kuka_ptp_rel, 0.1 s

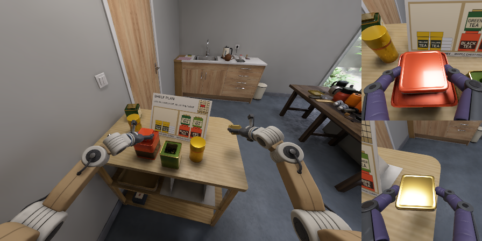R joints 25 15 -1 92 -26 -58 121, 611 -326 1033, 82 1 -58, 1 -100 -1, 65, tips 0 -49 146, 0 32 147. L joints 28 20 -25 93 -21 -53 132, 597 209 1008, 81 -16 -57, -19 -98 0, 75, tips 0 48 146, 0 -44 146. Torso joints 613. Base. Head 0 38. Camera 103 0 1495, 79 0 -62, 0 -100 0

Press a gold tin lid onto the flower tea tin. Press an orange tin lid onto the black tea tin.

R: GRIP(49.7)
L: PTP_REL {A1 -0.14, A2 0.03, A3 -0.26, A4 -0.22, A5 0.50, A6 0.31, A7 -0.25}
L: GRIP(60.5)
